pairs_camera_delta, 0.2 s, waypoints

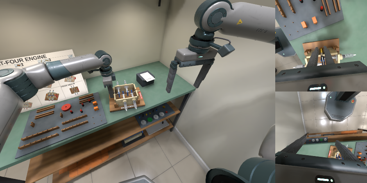R 201 -20 461, 0 73 68, -97 16 -17, 128. L -176 20 708, 0 73 68, -23 -67 71, 23. Base. Head -13 43. Camera 574, 0 -73 -69

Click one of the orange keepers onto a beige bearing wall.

R: position x=-1 y=+0 z=+0 rotation rx=+0.1 ry=+0.0 rz=+0.0 | L: position x=-10 y=-15 z=-28 rotation rx=+0.1 ry=-0.2 rz=+0.3 | base forward=+0 left=+0 turn_left=+0.0
